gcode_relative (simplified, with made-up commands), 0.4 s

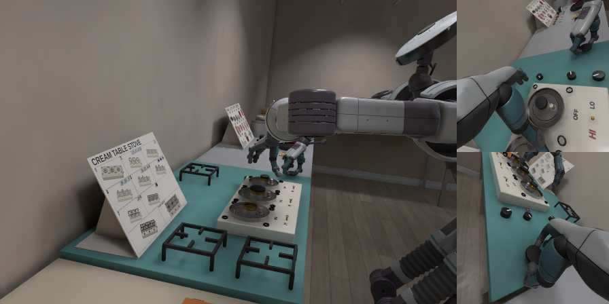R 548 -396 13, 2 2 -100, 65 76 3, 25, tips 24 27 133, 25 90 135, 9 56 79. L 646 -65 119, 1 -1 -100, -66 75 -1, 119, tips 21 37 137, 30 -152 138, 6 -152 139. Base. Camera 480 1356 532, 22 -95 -24, -97 -24 8

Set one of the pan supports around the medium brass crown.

T1 G91 G1 X12.7 Y85.0 Z68.9 A0.0 B0.0 C0.0 S10.5
T2 G91 G1 X-17.6 Y95.5 Z-0.3 A0.1 B0.0 C8.4 S119.0
T2 M100 (thumb) -0.1 -0.3 0.3
T2 M100 (index) -0.1 2.6 2.0
T2 M100 (middle) 0.0 2.7 2.5
